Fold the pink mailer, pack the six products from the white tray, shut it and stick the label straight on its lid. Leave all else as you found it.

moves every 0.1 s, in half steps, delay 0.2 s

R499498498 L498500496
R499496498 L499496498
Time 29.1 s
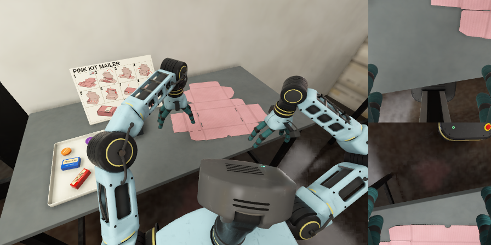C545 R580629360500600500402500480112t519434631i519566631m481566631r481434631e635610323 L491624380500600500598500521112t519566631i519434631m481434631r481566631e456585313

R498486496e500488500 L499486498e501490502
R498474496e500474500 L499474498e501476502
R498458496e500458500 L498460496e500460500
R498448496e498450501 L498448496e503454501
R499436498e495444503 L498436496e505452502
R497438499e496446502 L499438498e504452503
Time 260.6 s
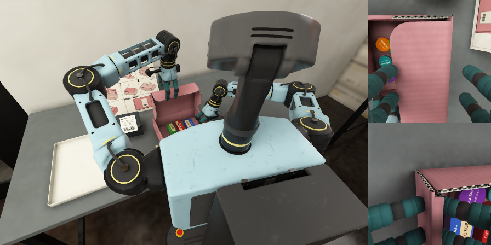C545 R526664411475596489412473461006t519489609i519511608m481511608r481489608e610602391 L480615418493599515461484591072t519544631i519456631m481455631r481544631e430570356

Lm500502500
L499504498
hold
hold
Ri500495497m500494496r500504498 L503504492t500493500i500505499m500507500r500493500
Rt500501500i500498499m500498499r500501500 L505508487t500487500i500511499m500513500r500487500
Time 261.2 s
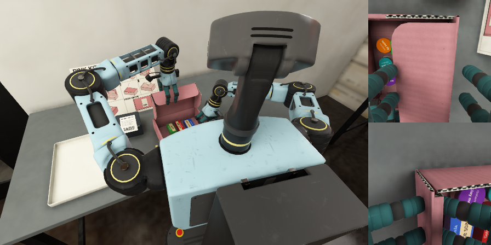C545 R526664411475596489412473461006t519489609i519511608m481511608r481489608e610602391 L480619418494599512460487591072t519544631i519456631m481455631r481544631e430572357

R499496498t500499500i500501500m500501500r500499500 L506508484500500500500t500487500i500511499r500487500
R499494498t500497500i500503500m500503500r500497500 L504506485497500499500t500495500i500510500m500511500r500494500
R500492500t500495499i500505499m500505499r500495499 L505506487496500497500t500501500i500505500m500498500r500501500
R502486499t500487500i500514501m500514500r500486500 L505506487495500498500i500505500
R510460497i500511500m500512500r500488500 L505506487495500498500t500497500i500502500m500503500r500496500
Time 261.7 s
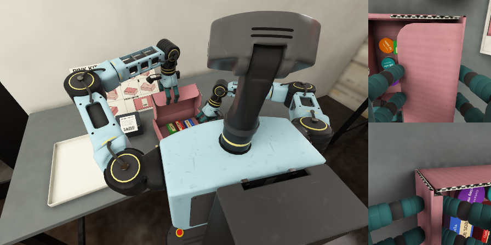C545 R526663411475596489412472461010t519487609i519514609m481513609r481487609e611602391 L481620416495599511460487591052t519534631i519466631m481465631r481534631e429573356

R520430490i500507501m500508501r500492501 L503504488495500498500t500492499i500509499m500512499r500489499
R534418470501500497500m500503500 L504502489496500497500t500488498i500515497m500519497r500482497
R545424447502500495500 L504502489496500497500t500489498i500518496m500517496r500483496
R556438424503500492500 L504502489496500497500t500491499i500515497m500512498r500486497
R563448411504500489500e557466466 L506504484496500497500t500498501i500502501m500500501r500496500
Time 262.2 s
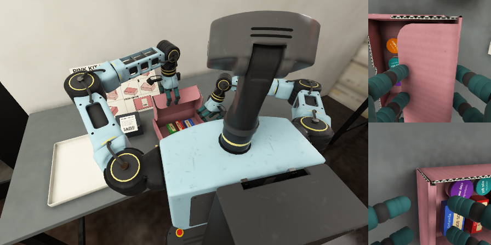C545 R530652409475596490412473461033t519475609i519524609m481525609r481475609e617597388 L482622413496600508460492591038t519528630i519474630m481473630r481527630e429573356

R565456401503498488500 L514516469500500500500r500497500
R563460405503498488500 L521528452508500503500t500501500i500498501m500497501r500499500
R544474432 L525538441520500510500t500502500i500498500m500496500r500501500
R523488464499500494500 L525542441532500516500i500497500m500496500r500502500
L523546447540500518500t500502501i500497501r500502501
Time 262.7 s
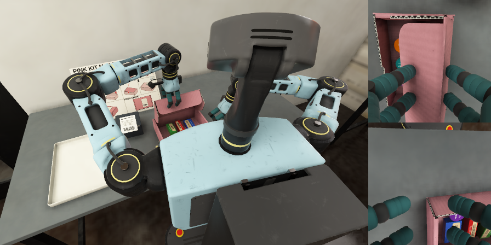C545 R543641390482598494410481460033t519475609i519525610m481525609r481475609e629591380 L485625407496600509460490591033t519525630i519476630m481475630r481524630e427574355

L519548453542502517500t500502501i500497501r500502501
L516548459539502516500m500499501
L514546464537500516500t500501500i500498500m500499501r500501500e518492514
L512546470534500515500t500501500r500501500
L509546473532500516500m500499500
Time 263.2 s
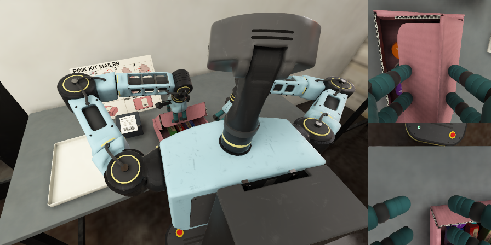C545 R545640387484598493410482461033t519475609i519525610m481525609r481475609e629591379 L489634397483591537463459584040t519528631i519472631m481471631r481528631e427573354

L508548476531500514500
L508546480526500512500t500499500i500501500m500501500r500499500
L508538480511502504500t500497499i500504500m500504499r500495499
L507526483494502496500t500494499i500508499m500509499r500491498
L505514487477500489500
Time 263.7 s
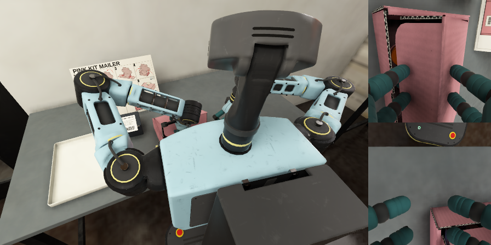C545 R545640387484598493410482460033t519475609i519525610m481525609r481475609e629590380 L491644393474578557469437571044t519530631i519470631m481469631r481530631e434575360

L502504490466500485500t500494499i500508499m500507499r500491498
L500498491463500483500r500494500
L501496493463500483500t500497500i500502500r500497500
L503498492463500483500i500500501m500500501
L503500492460500482500t500499501i500499501m500499501r500499500
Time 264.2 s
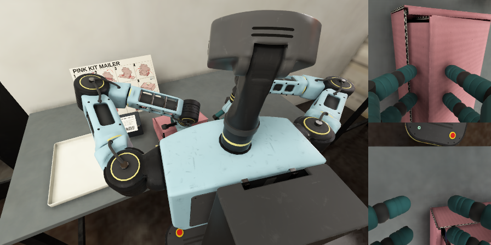C545 R545640387484598493410482460033t519475609i519525610m481525609r481475609e629590379 L492647390482589541464455582028t519524630i519479630m481478630r481523630e429577358

L503506492460500482500
L503512492462500481500t500504500i500494500m500495500r500504500e488518495
L503522492465500484500t500504500
L503528492469500486500
L501528493480500490500t500503500i500496501m500496501r500504501
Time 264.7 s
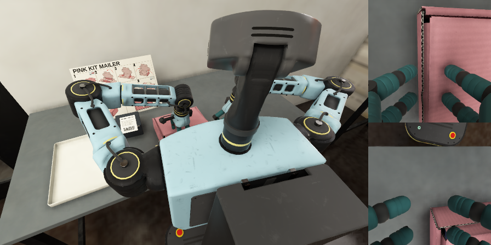C545 R545640387484598493410482460033t519475609i519525610m481525609r481475609e629590379 L493648388494599512460487591033t519526631i519476631m481476630r481524630e425581356

L500520496
Lt500501500
L499504498500500500500i500499500m500499500
hold
hold
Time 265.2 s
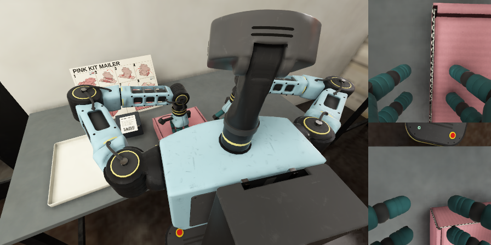C545 R545640387484598493410482460033t519475609i519525610m481525609r481475609e629590379 L494652387500600500460500592042t519530631i519471631m481471631r481528631e425584356

L499500498r500502500
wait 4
L500498500t500499500
R499500498 L500496500
L500500500
L499504498r500499500
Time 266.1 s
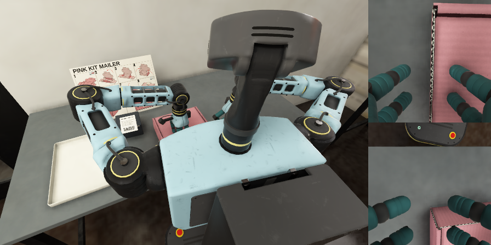C545 R545640387484598493410482460033t519475609i519525610m481525609r481475609e629590380 L494652387500600500460500592042t519529631i519471631m481471631r481530631e425584356

L499506498
hold
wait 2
Lt500501500
R497500499
hold
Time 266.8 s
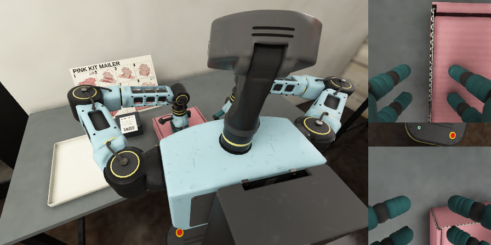C545 R545640387484598493410482460033t519475609i519525610m481525609r481475609e629590380 L494652387500600501460499591041t519528631i519471631m481471631r481529631e425584356

Lt500501501
hold
Lr500499501
hold
R500500500
L499484498t500489500i500512500m500512500r500488500
L497448499500500500500t500496499i500506499m500506499r500494499
L486424518512506501500t500491498i500513497m500513497r500487497
R500498496 L467428547531514505500t500488496i500518494m500518494r500482494
